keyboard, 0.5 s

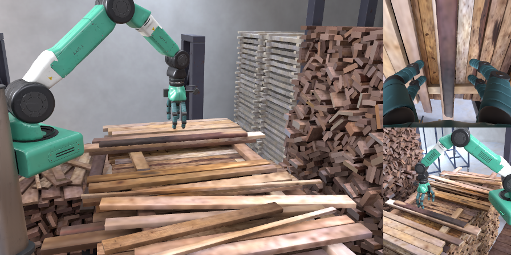R -58 387 1295, -2 100 6, 26 6 -96, 89, tips 18 -53 147, 18 52 146, -18 53 147, -18 -54 147. Camera 542, 0 31 95, 100 -2 0

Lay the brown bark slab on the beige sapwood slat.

> a11 r47 s9
